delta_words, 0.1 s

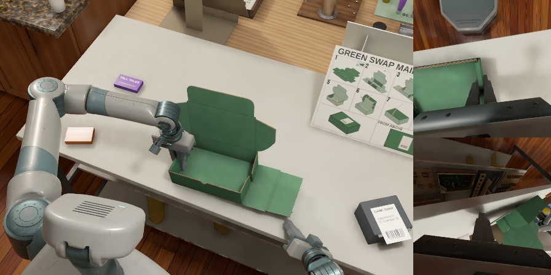R 233 1279 577, -23 53 81, -84 -53 11, 0. L -104 1282 796, 10 99 -4, -92 11 39, 9. Base. Camera 1299, -1 82 58, 100 1 0

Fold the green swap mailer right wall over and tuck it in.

R left 8 up 5 away 29 tipaway 0 open 1 L right 1 down 2 tipaway 1 tipleft 2 close 9 B500500500
